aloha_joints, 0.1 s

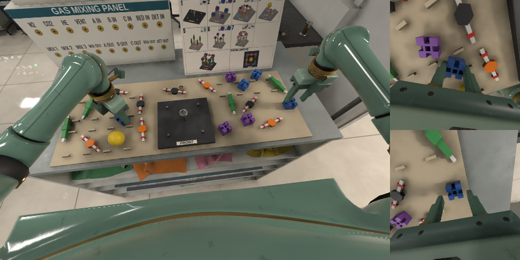R joints 36 53 -22 95 107 -131 67, 454 -425 942, 0 -1 -100, -3 -100 1, 51. L joints 45 35 -43 103 105 -138 57, 454 226 919, -1 1 -100, -66 -75 0, 36. Torso joints 370. Base. Camera 120 -7 1388, 47 -5 -88, -11 -99 0
[0.784, 0.613, -0.747, 1.800, 1.841, -2.417, 0.988, 0.32, 0.623, 0.930, -0.389, 1.654, 1.860, -2.291, 1.168, 0.46, 0.370, 0.000, 0.000, 0.000]

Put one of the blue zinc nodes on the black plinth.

[0.889, 0.640, -0.845, 1.858, 1.961, -2.438, 1.191, 0.00, 0.622, 0.930, -0.388, 1.653, 1.860, -2.291, 1.166, 0.46, 0.370, 0.000, 0.000, 0.000]
